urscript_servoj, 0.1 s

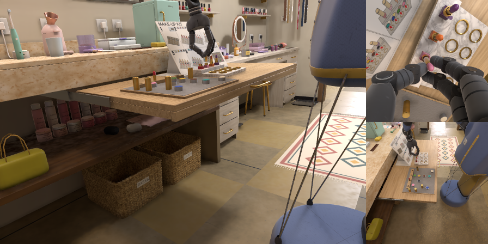R joints 125 33 -125 117 -71 28 -27, 637 -192 918, -17 -7 -98, -95 -24 18, 0, tips 0 -10 175, 15 14 178, -15 0 174. Torso joints 567. Base. Camera 164 985 987, 44 -84 -31, -89 -44 -7
servoj([2.1772, 0.5737, -2.1825, 2.0417, -1.2336, 0.4808, -0.4769])
rq_move(255)
set_thumb([0.000, -0.010, 0.175])
set_index([0.015, 0.014, 0.178])
set_middle([-0.015, 0.000, 0.174])
set_torso([0.567])
set_base([0.000, 0.000, 0.0000])

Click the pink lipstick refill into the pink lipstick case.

servoj([2.1748, 0.5736, -2.1827, 2.0445, -1.2322, 0.4728, -0.4737])
set_thumb([0.000, 0.011, 0.165])
set_index([0.015, -0.011, 0.166])
set_middle([-0.015, -0.009, 0.168])
set_base([0.000, 0.000, 0.0001])
